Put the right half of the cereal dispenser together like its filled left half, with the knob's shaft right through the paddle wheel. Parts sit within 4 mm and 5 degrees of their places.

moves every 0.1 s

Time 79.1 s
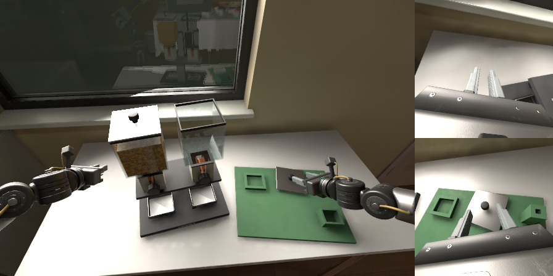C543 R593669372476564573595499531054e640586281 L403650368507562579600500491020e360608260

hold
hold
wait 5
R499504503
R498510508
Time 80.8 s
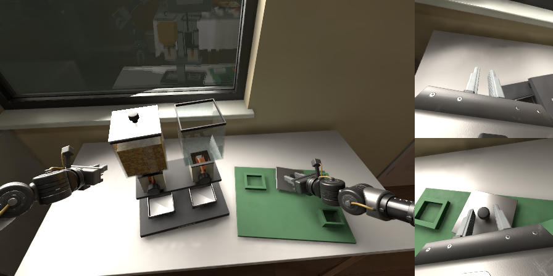C543 R590683382476563573595499532041e628596289 L403650368507562579600500491020e360608260

R500500500
R501499499500500500460
hold
R500500500
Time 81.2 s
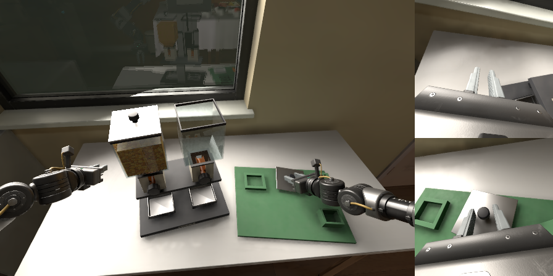C543 R590683382476563574595499532031e628596289 L403650368507561579600500491020e360608260

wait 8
R499501500
hold
hold
hold
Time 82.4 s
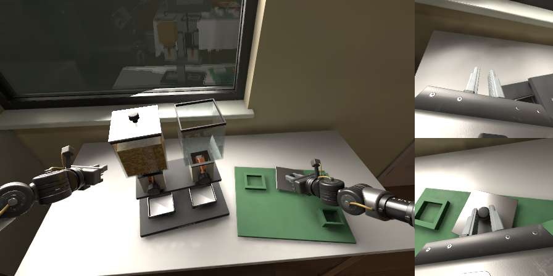C543 R590683382476563574595499532024e628597289 L403650368507561579600500491020e360608260

R500492500e504491503
R500481501
R501466504
R500457506500499500500
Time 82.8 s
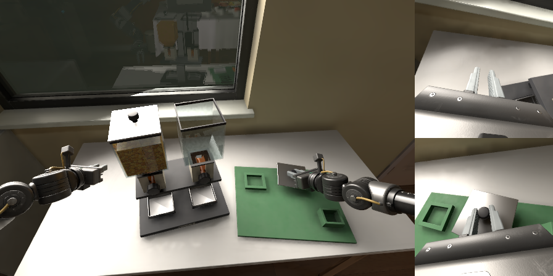C543 R590674383476563574595499532024e631591289 L403650368507562579600500491020e360607260

R500449511500497500500
R500444515500496500500
R497444516500496500500
R494443514500496500500
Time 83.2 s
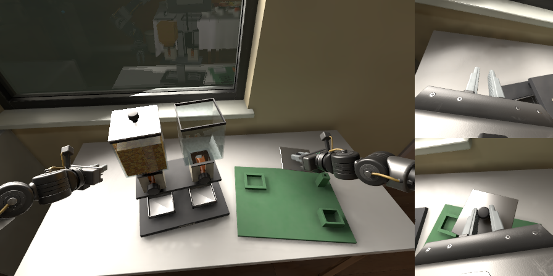C543 R589653388473564572593499536024e636578290 L403650368507561579600500491020e360607260

R488444510499495500500
R484443507500495501500e503467505
R480444503500495500500e501466506
R476447499500495500500
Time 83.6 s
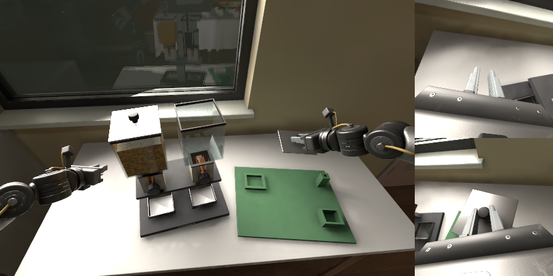C543 R583631390468564570591499542024e637566292 L403650368507561579600500491020e360608260

R472449495499494500500
R468451493500494500500
R465452490500494500500
R463454487500495500500
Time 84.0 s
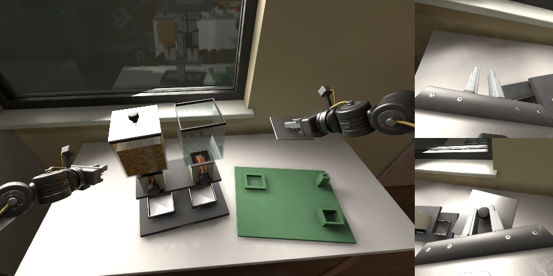C543 R570612387463564567587499549024e637555294 L403650368507562579600500491020e360608260

R462455486500495500500
R462456486500495500500e490472508
R462456486500494500500e487469509
R462456486499495500500
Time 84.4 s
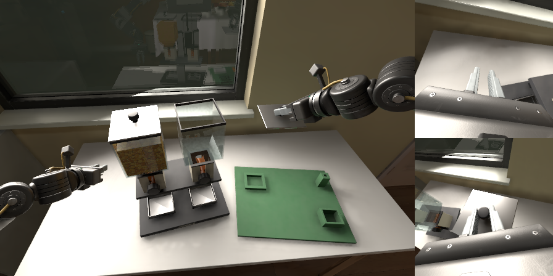C543 R555594381458564564583499555024e633544297 L403650368507562579600500491020e360607260

R460458486499495501500
R458459486500495501500
R456464485500494500500
R453467485500494500500
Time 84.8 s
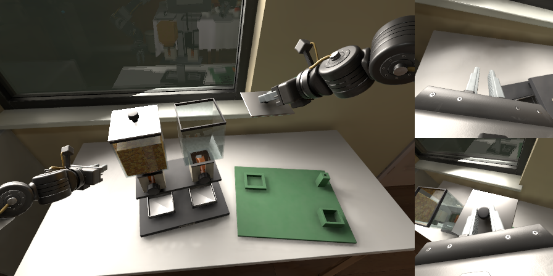C543 R539579376453564561579500561024e626533301 L403650368507561579600500491020e360607260

R449471485500495500500
R447475486500495500500e467475515
R446480486500495500500
R445485486500495500500
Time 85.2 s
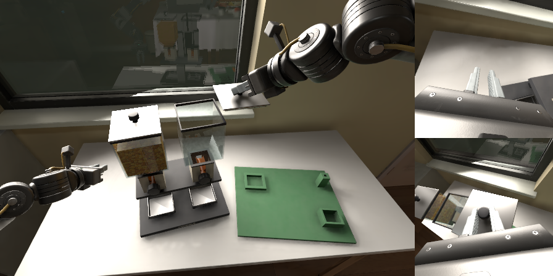C543 R518570370449564558575500566024e613524307 L403650368507561579600500491020e360608260

R444491486500496500500
R444495487500496500500
R452503490500496501500
R463511492
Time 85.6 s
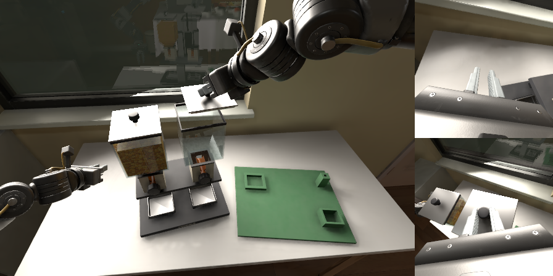C543 R498569365446564555571500570024e597521313 L403650368507562579600500491020e360608260

R480518495
R492519497500499500500
R499513499e498505502
hold
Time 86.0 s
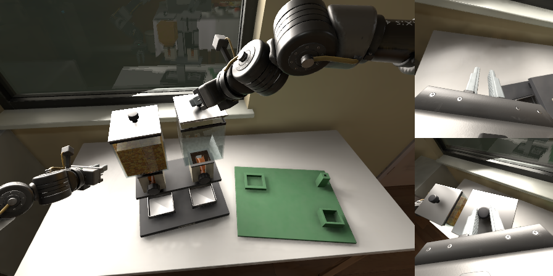C543 R493575364446564554570500571024e592524316 L403650368507562578600500491020e360607260

hold
hold
hold
hold
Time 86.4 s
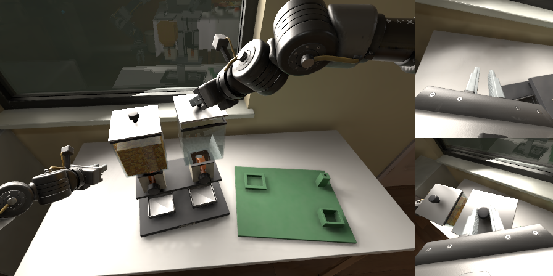C543 R493575364446564554570500571024e592524316 L403650368507561579600500491020e360607260

hold
R501499500
hold
hold
R500502498501501500500
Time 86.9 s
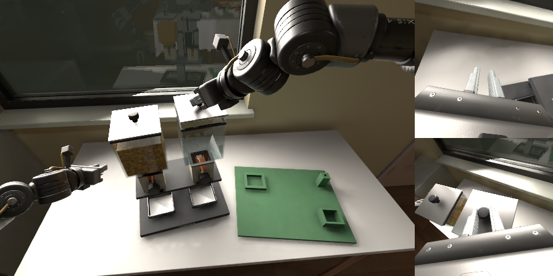C543 R494575364446564554570500571024e592524316 L403650368507561579600500491020e360607260

R500505497502501500500
R499507497
R500507499
R500508500
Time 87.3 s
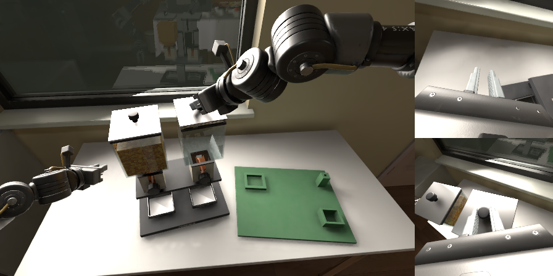C543 R493578364446563556571499570024e592525316 L403650368507561579600500491020e360607260

R500508500
R500505499
hold
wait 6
R500500499500500500515
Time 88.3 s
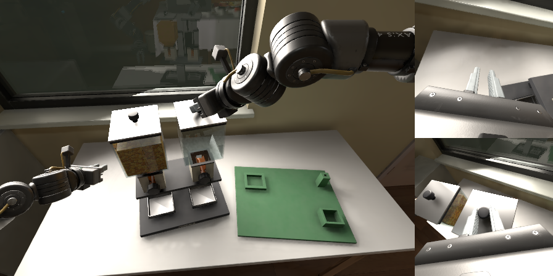C543 R493580364446563556571499570024e592526317 L403650368507562579600500491020e360607260

hold
hold
hold
hold
hold
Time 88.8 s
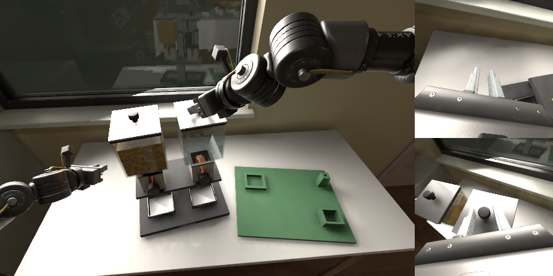C543 R493580363446563556571499570039e592526317 L403650368507561579600500491020e360607260

R503494497
R507488493
R511480488
R514476484500500500540
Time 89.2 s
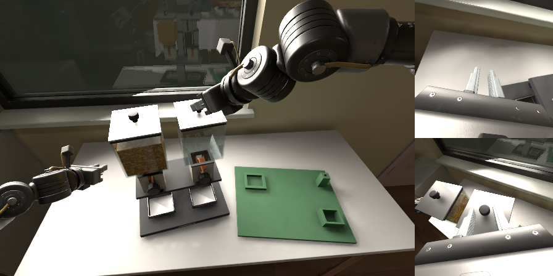C543 R496574360446563556571499570039e594523315 L403650368507562579600500491020e360607260

R516474480500500500540
R517474478500500500540
R516476475500500500534
R515479473
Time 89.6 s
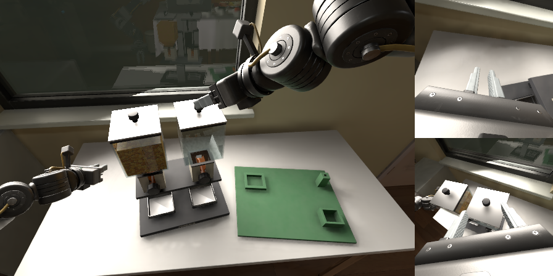C543 R503564351446563556571499570080e601516309 L403650368507561579600500491020e360607260

R512483477
R509489483
R504494492
hold
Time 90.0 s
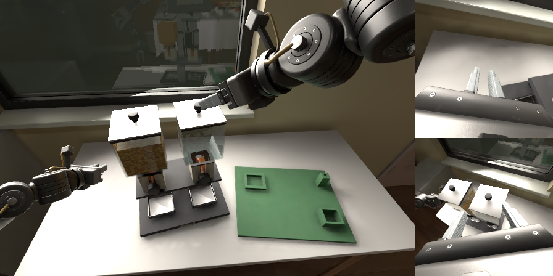C543 R506560346446563556571499570080e604511305 L403650368507561579600500491020e360607260

hold
hold
hold
hold
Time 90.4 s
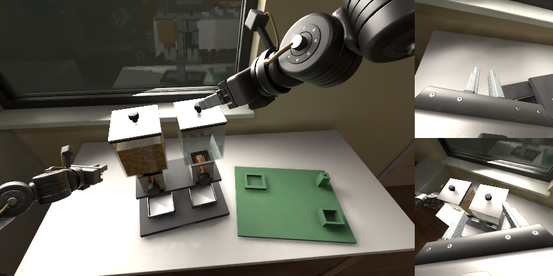C543 R506561346446563556571499570080e604511305 L403650368507561579600500491020e360607260

hold
hold
hold
hold
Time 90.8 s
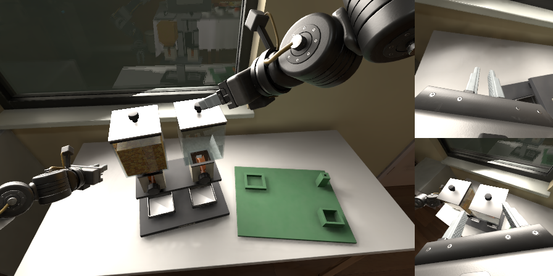C543 R506561346446563556571499570080e604511305 L403650368507562579600500491020e360607260

hold
hold
hold
hold
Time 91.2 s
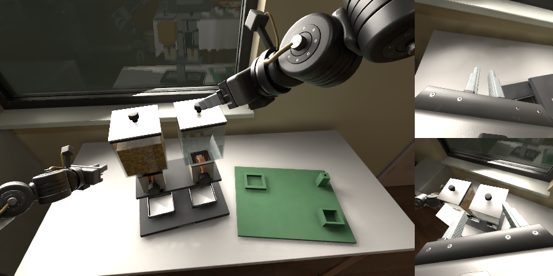C543 R506561346446563556571499570080e604511305 L403650368507561579600500491020e360607260

done
